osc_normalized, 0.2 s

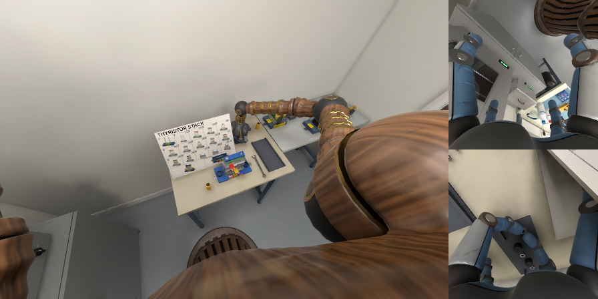R 686 -367 14, -1 2 -100, 92 40 0, 8, tips 0 -14 163, 135 0 166, 0 13 163, -136 0 165. L 128 526 514, 0 0 -100, 0 -100 0, 195, tips 0 110 179, 110 0 179, 0 -110 179, -110 0 179. Base. Head -22 55. Camera 104 -28 854, 53 -22 -82, -38 -93 0

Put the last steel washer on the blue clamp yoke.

[0.001, 0.000, 0.007, 0.000, 0.000, 0.000, 1.00, 0.000, 0.000, 0.000, -0.031, 0.000, 0.017, 0.000, 0.000, 0.000, 0.029, 0.000, 0.015, 0.000, 0.000, 0.000, 0.000, 0.000, 0.000, -1.00, 0.000, 0.000, 0.000, 0.000, 0.000, 0.000, 0.000, 0.000, 0.000, 0.000, 0.000, 0.000, 0.000, 0.000, 0.000, 0.000, 0.000]
